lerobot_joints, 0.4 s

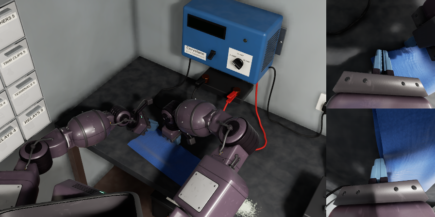R joints -24 136 44 97 110 -63 -4, 712 -365 14, 7 -8 -99, -63 77 -11, 0. L joints 122 17 -77 56 -74 38 -26, 789 -288 30, 15 -77 -62, -99 -16 -4, 2. Torso joints 91. Camera -315 -146 1198, 71 -12 -69, -17 -99 -1
{"right_j1.pos": -24.0, "right_j2.pos": 135.9, "right_j3.pos": 43.6, "right_j4.pos": 97.3, "right_j5.pos": 109.5, "right_j6.pos": -62.6, "right_j7.pos": -4.2, "right_grip.pos": 0, "left_j1.pos": 122.0, "left_j2.pos": 17.2, "left_j3.pos": -77.1, "left_j4.pos": 56.2, "left_j5.pos": -74.3, "left_j6.pos": 37.7, "left_j7.pos": -26.1, "left_grip.pos": 2, "t1.pos": 90.6}

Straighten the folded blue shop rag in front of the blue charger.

{"right_j1.pos": -24.2, "right_j2.pos": 135.9, "right_j3.pos": 43.5, "right_j4.pos": 97.4, "right_j5.pos": 109.3, "right_j6.pos": -62.2, "right_j7.pos": -4.0, "right_grip.pos": 0, "left_j1.pos": 121.9, "left_j2.pos": 17.1, "left_j3.pos": -77.1, "left_j4.pos": 56.0, "left_j5.pos": -74.4, "left_j6.pos": 37.7, "left_j7.pos": -26.3, "left_grip.pos": 17, "t1.pos": 90.0}
